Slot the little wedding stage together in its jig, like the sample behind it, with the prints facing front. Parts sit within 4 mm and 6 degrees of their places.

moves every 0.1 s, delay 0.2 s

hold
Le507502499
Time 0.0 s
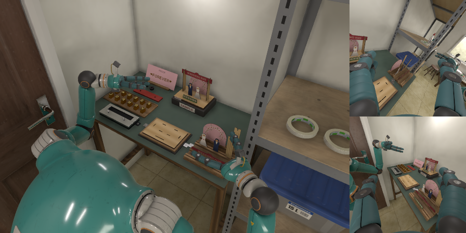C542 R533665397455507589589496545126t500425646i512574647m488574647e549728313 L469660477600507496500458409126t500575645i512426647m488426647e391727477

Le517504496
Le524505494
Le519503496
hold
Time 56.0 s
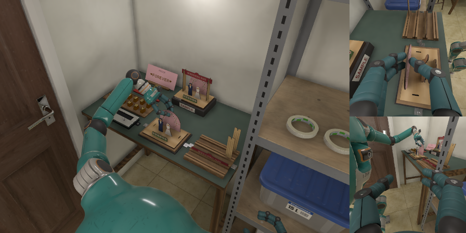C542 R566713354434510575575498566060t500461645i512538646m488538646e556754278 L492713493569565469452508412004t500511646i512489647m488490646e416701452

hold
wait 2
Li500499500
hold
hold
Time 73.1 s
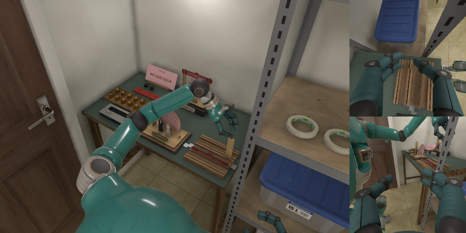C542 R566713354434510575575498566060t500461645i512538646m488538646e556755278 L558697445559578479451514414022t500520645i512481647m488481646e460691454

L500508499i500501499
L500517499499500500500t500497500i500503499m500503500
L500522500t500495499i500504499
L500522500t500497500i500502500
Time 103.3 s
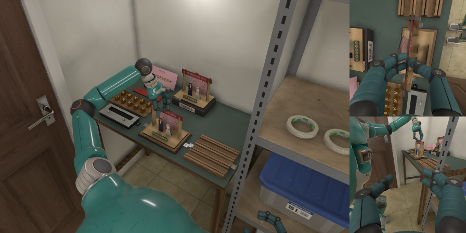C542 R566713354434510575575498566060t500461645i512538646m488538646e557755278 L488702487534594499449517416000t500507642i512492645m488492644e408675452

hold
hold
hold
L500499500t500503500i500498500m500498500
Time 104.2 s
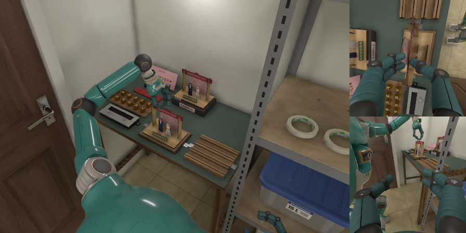C542 R566713354434510575575498566060t500461645i512538646m488538646e557755278 L487693487534594499449517416011t500514643i512485645m488485645e411672453

L484469489497500495500t500507502i500494501m500494501
L477475485495500493500t500510501i500490501m500490501
L475482483494500492500t500505501i500495501m500495501e469492485
L479487485495500493500t500507500i500493500m500493500e472492485
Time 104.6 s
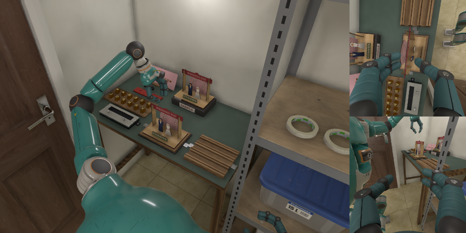C542 R566713354434510575575498566060t500461645i512538646m488538646e557755278 L481680482540591495450517415031t500525645i512476646m488476646e406667450

L484491489496500495500t500504500i500496500m500496500e480493488
L490495493497500497500t500504500i500496500m500496500
L494496496498500498500
L496498498499500498500
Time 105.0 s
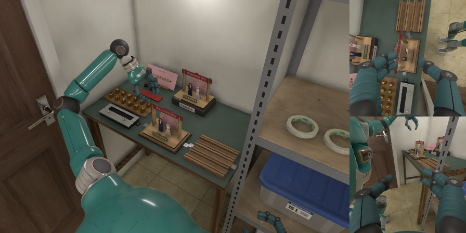C542 R566713354434510575575498566060t500461645i512538646m488538646e556755278 L474675477548587490452516414044t500531645i512470647m488470646e396665445

Lt500501500m500499500
L499500499
hold
hold
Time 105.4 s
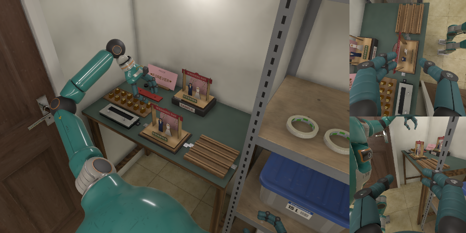C542 R566713354434510575575498566060t500461645i512538646m488538646e556755278 L473674476550586489452516414046t500532645i512469647m488469646e394664443

hold
hold
hold
hold
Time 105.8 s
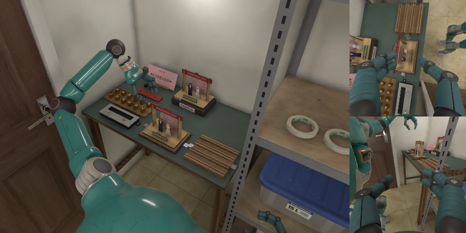C542 R566713354434510575575498566060t500461645i512538646m488538646e556755278 L473674476550586489452516414047t500533645i512469647m488469646e394664443

hold
hold
hold
hold
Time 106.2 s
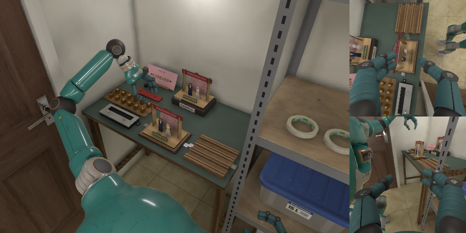C542 R566713354434510575575498566060t500461645i512538646m488538646e556755278 L473674476549586489452516414047t500533645i512469647m488469646e394664443

done
